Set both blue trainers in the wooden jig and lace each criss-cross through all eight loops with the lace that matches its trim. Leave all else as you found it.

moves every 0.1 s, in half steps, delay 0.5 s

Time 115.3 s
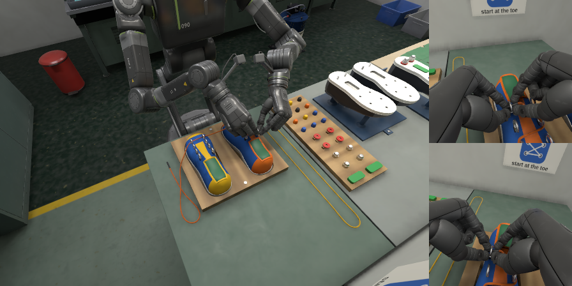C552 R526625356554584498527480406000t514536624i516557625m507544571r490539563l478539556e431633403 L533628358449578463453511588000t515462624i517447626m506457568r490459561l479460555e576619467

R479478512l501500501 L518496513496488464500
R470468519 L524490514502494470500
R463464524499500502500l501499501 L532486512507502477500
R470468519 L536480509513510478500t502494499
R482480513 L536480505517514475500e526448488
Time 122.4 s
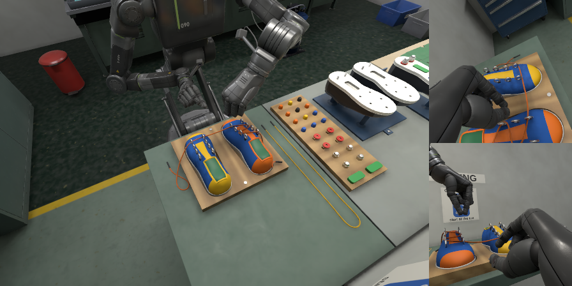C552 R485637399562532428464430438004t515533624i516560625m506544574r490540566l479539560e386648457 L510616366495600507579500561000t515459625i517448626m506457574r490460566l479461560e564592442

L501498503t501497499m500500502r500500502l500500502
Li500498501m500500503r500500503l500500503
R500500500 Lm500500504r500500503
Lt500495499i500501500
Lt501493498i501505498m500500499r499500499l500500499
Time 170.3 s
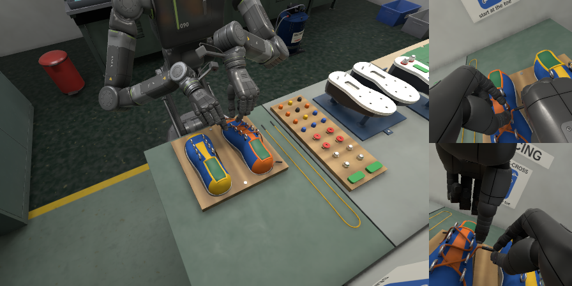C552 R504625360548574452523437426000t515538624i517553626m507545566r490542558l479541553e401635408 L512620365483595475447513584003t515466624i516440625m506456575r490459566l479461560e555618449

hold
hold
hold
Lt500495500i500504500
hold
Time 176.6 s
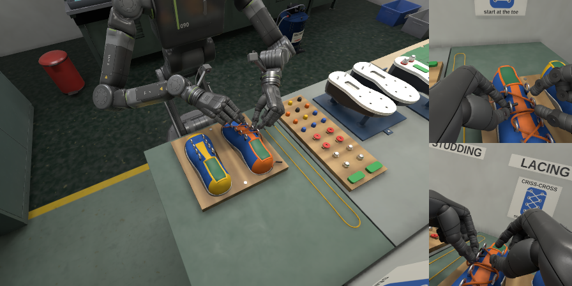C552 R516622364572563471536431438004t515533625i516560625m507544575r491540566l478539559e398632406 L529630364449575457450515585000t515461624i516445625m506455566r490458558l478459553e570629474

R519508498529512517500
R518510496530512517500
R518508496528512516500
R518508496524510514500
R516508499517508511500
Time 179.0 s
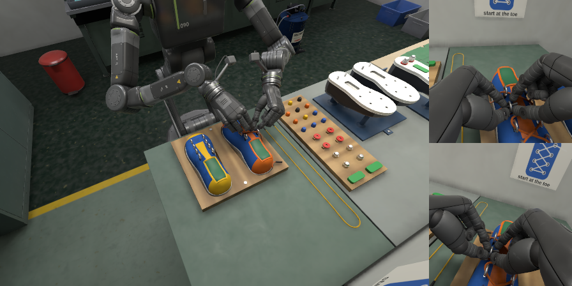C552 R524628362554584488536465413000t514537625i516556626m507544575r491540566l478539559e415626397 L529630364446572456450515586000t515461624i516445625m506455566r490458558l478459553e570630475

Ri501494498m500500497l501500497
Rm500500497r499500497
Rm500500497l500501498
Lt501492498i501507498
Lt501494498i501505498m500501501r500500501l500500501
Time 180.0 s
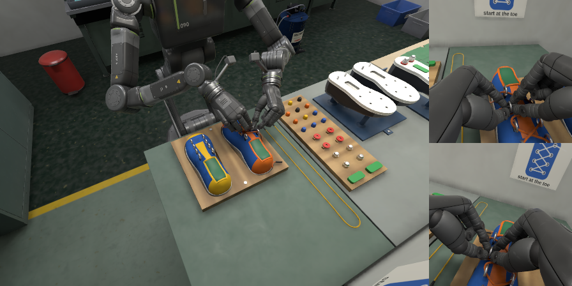C552 R523628362554583488535465413000t514537625i517552626m507544569r490540561l479540555e415626397 L529630364446572456451515586000t514461624i516445626m506455566r490458558l478459553e570630475

R491494500 L520472514496500507500i500499500m500500502
R481490497e481488493 L513468509492498516500m500500502
R476488495 L504464500487496525500m500500502l500500501
R480488495 L496464494485496530500
R487492496499498497500 L494472495487496527500t500499500
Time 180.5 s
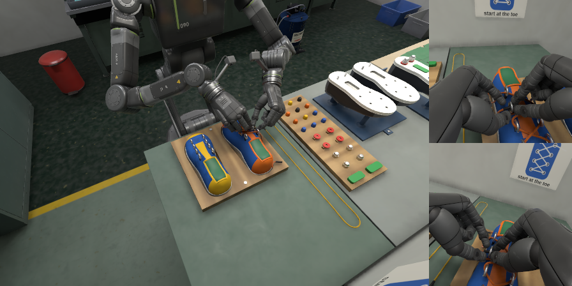C552 R523628362554583488536465413000t514537625i517552626m507544569r490540561l479540555e415626397 L531629366446572456451515586004t515467624i516440625m507456571r490460565l478460557e571629476

R492494498498496495500 L495482497492498516500
R495494497495492488500 L496492500496498507500l501501501
R494492495492488480500
R493492492490486475500 L499498502
R493492492491484473500
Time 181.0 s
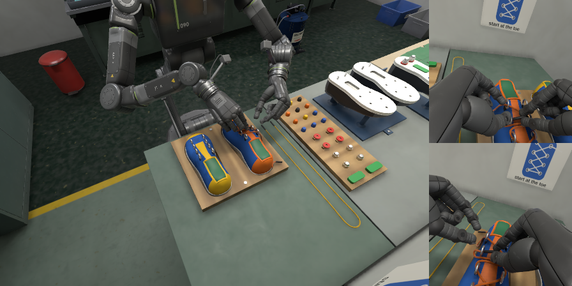C552 R519626361554583488536465414000t514537625i517552626m507544569r490540561l479540555e411624396 L532620365435556449446513583004t515467624i516440625m507456574r490460566l478460559e570632479

R493490492489484472500
R493490492488486474500
R493492492490486475500
R495492493492486476500
R495494493493488479500
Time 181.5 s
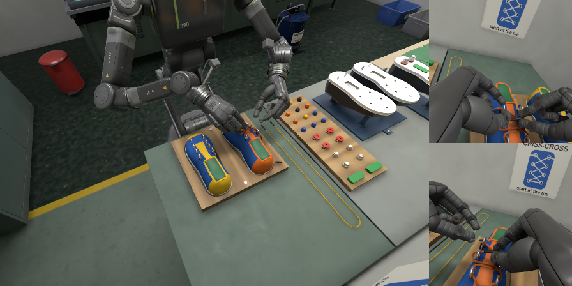C552 R519624359568572490538453420000t514537625i517552626m507544568r490540561l479540555e403626399 L531619365433553447444512582003t515466624i516440625m507456574r490460566l479461560e569633479

R496494498494492486500
R497496501497496492500
R499496502499498497500
hold
hold
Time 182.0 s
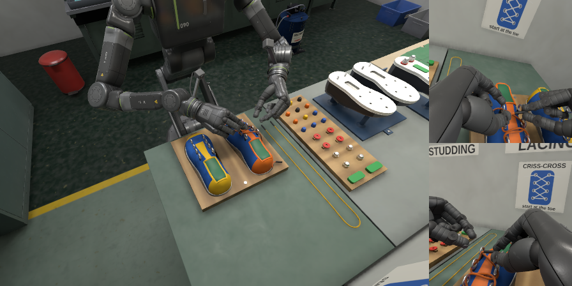C552 R518622357583556494535439429000t514537625i517552626m507544568r490540561l479540555e397627403 L531619365434553447444512582003t515466624i516440625m507456574r490460566l479461560e570633479

hold
L496502498497500505500
L489506495496500509500
L479512489496500513500
L470514483494500513500
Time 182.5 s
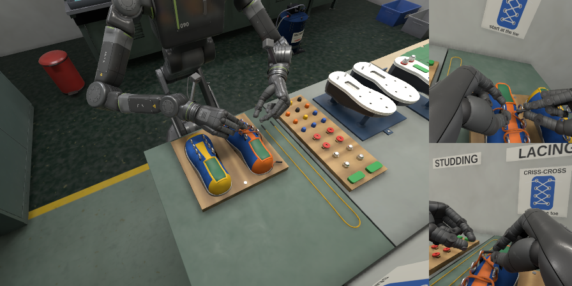C552 R517622357585553495535437430000t514537625i517552626m507544568r490540561l479540555e396627403 L531619365434553447444512582003t515466624i516440625m507456574r490460566l479461560e570633479

L470512483496500509500
L478510487
L486504493499500502500
L492502498
L497500501
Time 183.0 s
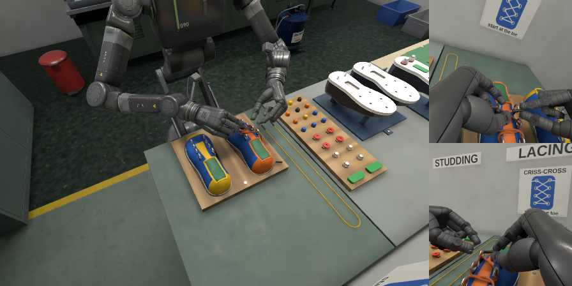C552 R517622357585553495535437430000t514537625i517552626m507544568r490540561l479540555e396627403 L528621362430546446444510582003t515466624i516440625m507456574r490460566l479461560e565636478

hold
hold
hold
hold
hold
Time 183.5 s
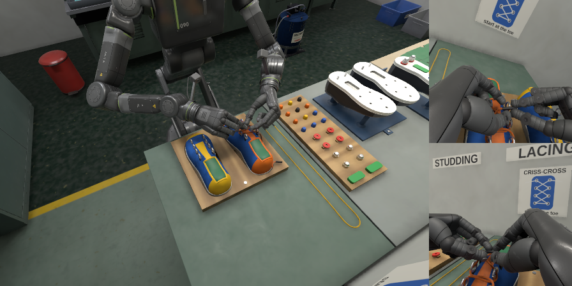C552 R517622357585553495535437430000t514537625i517552626m507544568r490540561l479540555e396627403 L524623360429544445443510582003t515466624i516440625m507456574r490460566l479461560e562637477

L501496503
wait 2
Lt500496500i500504500
hold
Li500504500
Lt500497500i500504500
Lt500497500i500504500
Lt500501500i501505500
Lt501497499i501504499l500500499
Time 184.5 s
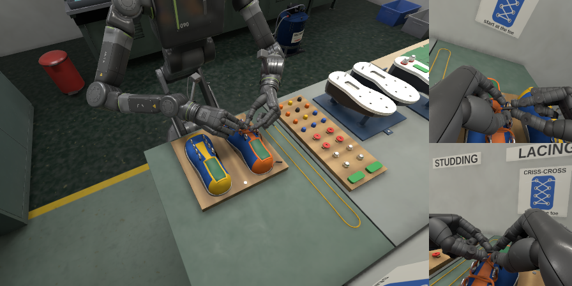C552 R517622357585553495535437430000t514537625i517552626m507544568r490540561l479540555e396627403 L524623360429544445443510582000t515464624i516442625m507456574r490460566l479461560e562637477

Lt501494498i501506497m500500497r500500497l500500498
Lt501492498i501504498l501500497
Li501507498m500500497r500500497
Li501507498m500500497r500500497l501500497
Lm500500497r500500497
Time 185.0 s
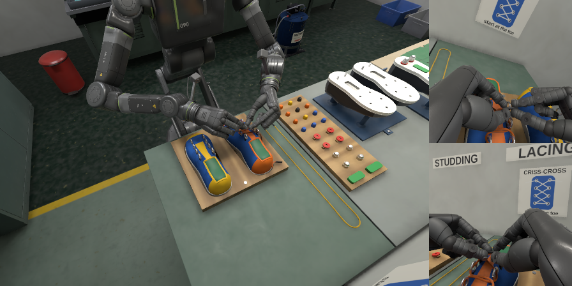C552 R517622357585553495535437430000t514537625i517552626m507544568r490540561l479540555e396627403 L524623360429544445443510582000t515463624i517446626m507456574r490460566l479461559e562637477

Li501506498m500500497l500499498
Lt500495499i500504499r500499499
hold
Rt502508498i501496499 Li501505498l500499500
Rt501503500i500499500 Li501506498
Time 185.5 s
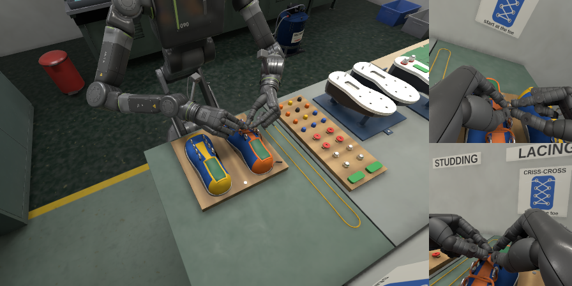C552 R517622357585553495535437430000t514537625i517552626m507544568r490540561l479540555e396627403 L524623360429544445443510582000t515462624i516446626m507456569r490460561l479461555e562637477

R499498502501498498500t500499500i500501500
Rt500498500
R495496502500500500500t500498499i500502500
R482492500499502502500t500499499i499504500 L502496501501500498500
R470488498498504504500t500496499i498510500m500500501r500500501l500500501 L502496501502498496500
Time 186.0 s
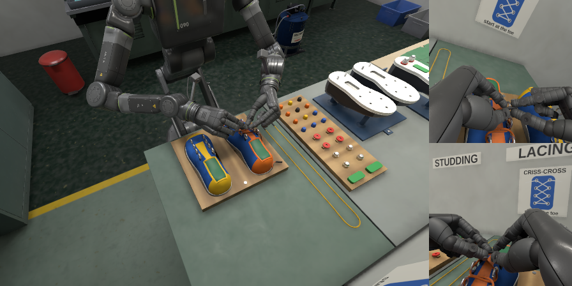C552 R517622357585553495535437430000t514537626i517553626m507544568r490540561l479540555e396627403 L524623360429544445443510582000t515462625i516446626m507456567r491459560l479460554e562637477

R472490497497512505500t501496500i498511500m500500503r500500502l500500502 L503492499504498487500
R484494496495522511500t501499499i499507499m500500504 L501490498508496479500
R495500497495534515500i500502500m500499503r500500502l500500502 L502486496513496470500
R498502495493542519500t501502500m499500502r500500502 L502488496514496467500
R498502495492544521500m499500502r500500502e564552532 L501486494515496465500
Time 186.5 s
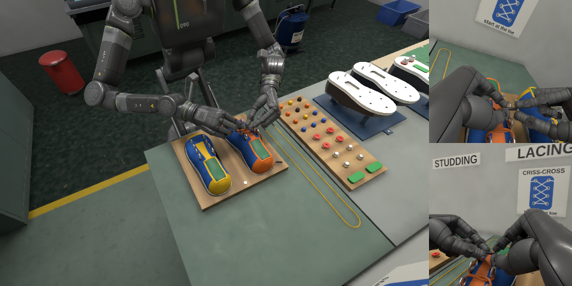C552 R514621356584553494535437430001t514533625i516554626m507544569r490540561l479540555e393625403 L524623360430545445443510582000t514462625i516446626m507456567r491459560l479459554e562637476

R498500495493542519500r500500502l501500501 L501486494515494465500
R498498495494530513500m500500501 L501486494515494465500
R498498499496518509500 L503488495514494467500
R500498500497508505500l500499501 L500490496513496470500e502464465
R501498503499504502500 L500496496510496476500
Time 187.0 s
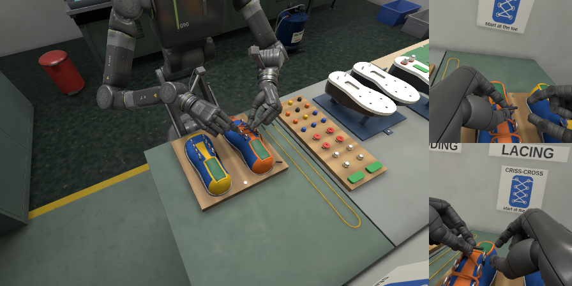C552 R511621354571563469522438425004t515533625i516561626m506543573r490540565l478540558e402637411 L525622359445566449444516581000t514462625i516446626m507456567r491459560l479459554e563631469

L502508496507498486500
L502520496
L499518497
L495510497
L490502497
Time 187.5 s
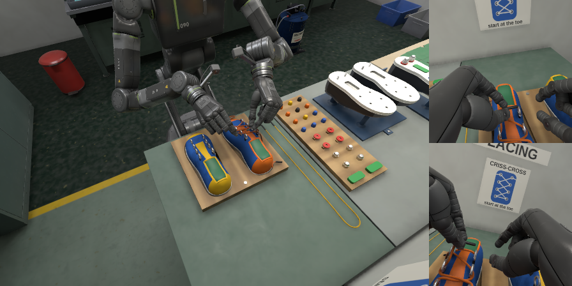C552 R510621352561566456515437424004t515533625i516561626m506543574r490540566l478539559e409641414 L526620357468584456445521581000t514462625i516446626m507456567r491459560l479459554e563623460

L488502496
L487502496
L487502496
L488500496
L492498498
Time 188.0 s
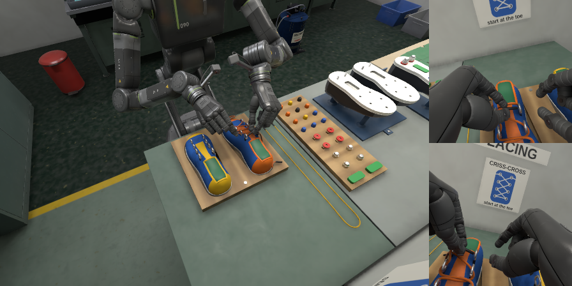C552 R510622352561566456514437424004t515533625i516561626m506543574r490540566l478539560e410641414 L526624356470585457445521581000t514462625i516446626m507456567r491459560l479459554e562624459

hold
L499498502
hold
hold
hold
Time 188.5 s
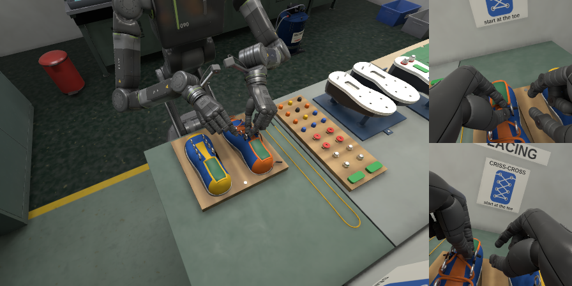C552 R510622352561566456514437424004t515533625i516561626m506543574r490540566l478539560e410641414 L523625354470585457445521581000t514462625i516446626m507456567r491459560l479459554e560624458

hold
R501498503
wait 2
R502500501506496501500
R504500500513494500500
R506502496522490500500
R509504496530488499500
R510504494533486501500
R510504494535486502500
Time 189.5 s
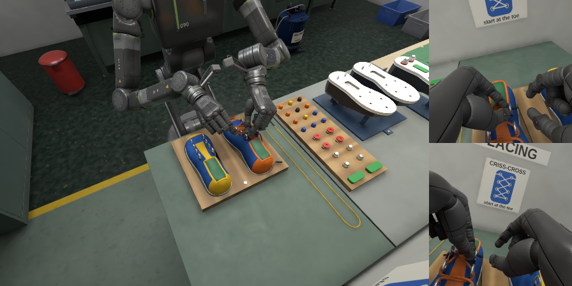C552 R510622352561567458515438423004t515533625i516561626m506543574r490540566l478539560e409640413 L523625354470585457445521581000t514462625i516446626m507456567r491459560l479459554e560624458

R510504494535484502500
R510506494533484501500e498466463
R510506494534486499500e501468467
R511508496531488500500
R514508498522490500500
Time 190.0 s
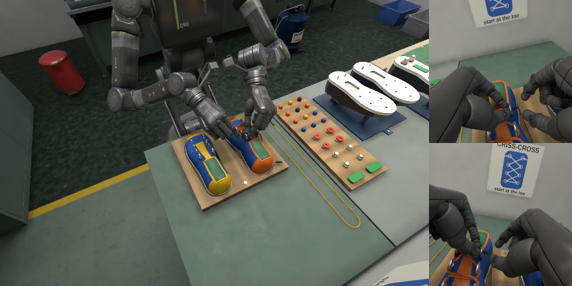C552 R513624352564575482524459412004t515533625i516561626m506543574r490540566l478539560e409634405 L523625354470585457445521581000t514462625i516446626m507456567r491459560l479459554e560624458

R513508500511494501500
R511506501
R508502502500500500500
hold
hold
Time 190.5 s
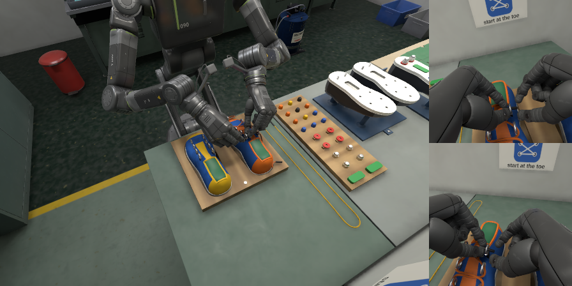C552 R516626351564576510534483408004t515533625i516561626m506543574r490540566l478539560e410627398 L523625354470585457445521581000t514462625i516446626m507456567r491459560l479459554e560624457

hold
hold
Rt500504500i500496500
R499498502t500506500i501494500
Rt500507500i501493500
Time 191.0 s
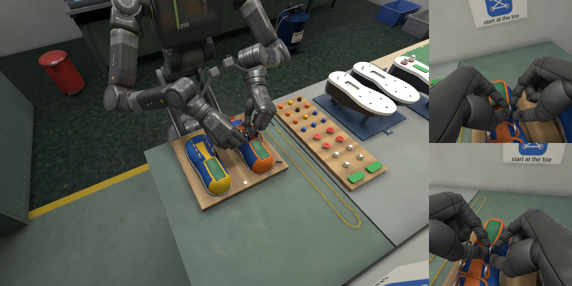C552 R517628351564576512535485408004t515533625i516561626m506543574r490540566l478539560e412627398 L523625354470585457445521581000t514462625i516446626m507456567r491459560l479459554e560624457

Rt500507499i501493499
Rt500504499i500496499
Rt501506498i501495498m500500498r500500498l501500498
Rm500500497r500500497
Rm500500497r500500497l501500497
Rm500500497r500500497
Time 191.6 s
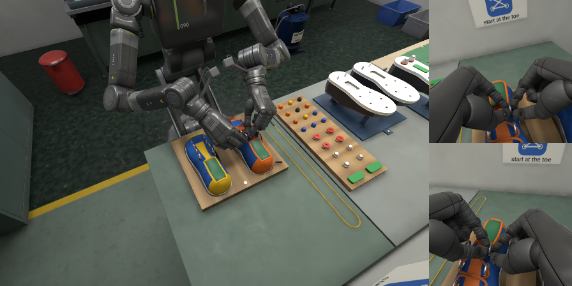C552 R517628351564576512535485408000t515538625i516555626m506543574r490540566l478539560e412627398 L523625354470585457445521581000t514462625i516446626m507456567r491459560l479459554e560624457

hold
Rt501504498m500500498r500501498l500501499
hold
hold
hold
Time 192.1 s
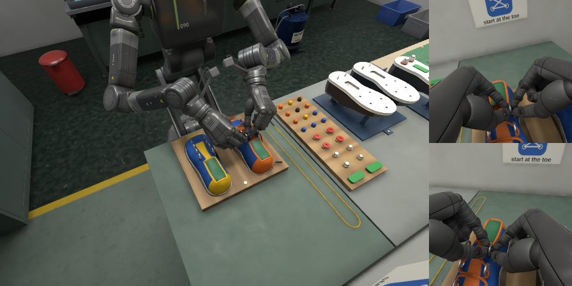C552 R517628351564576512535485408000t515539625i517554626m506543571r490540563l479539556e412627398 L523625354470585457445521581000t514462625i516446626m507456567r491459560l479459554e560624457

hold
hold
hold
Rt500505499i500495498m500500499r500501499l500500499 L501498503501500498500i501504499m500500501r499500501l500500501
Lt501498499i500500499m500500503r500500502l500500502
Rm500500499 L501496503t501503500i500496500m500500506r500500504l500500503
